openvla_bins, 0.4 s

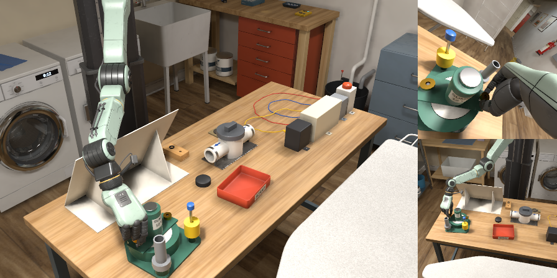R -209 278 1218, -1 83 55, 63 44 -65, 9, tips 20 37 148, 21 76 150, 8 54 76, -14 51 67. Base. Camera 1819, -1 -85 -53

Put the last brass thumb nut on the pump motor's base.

128 133 131 128 128 128 0 128 128 128 128 128 128 128 128 128 128 128 128 128 128 128
